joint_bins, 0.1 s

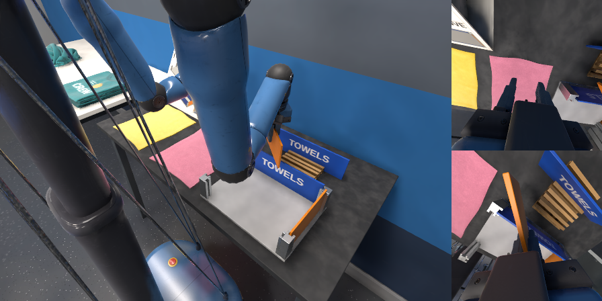R joints -16 7 106 0 -111 -34, 460 -105 979, 3 0 -100, 77 -64 2, 10. L joints -6 14 98 0 -112 7, 508 169 987, 0 0 -100, 1 -100 0, 42. Torso joints 805. Base. Camera -157 -479 1502, 55 54 -64, 69 -72 -1

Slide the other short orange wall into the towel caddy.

118 121 136 127 128 159 0 128 128 128 128 128 128 114 128 128 128 128
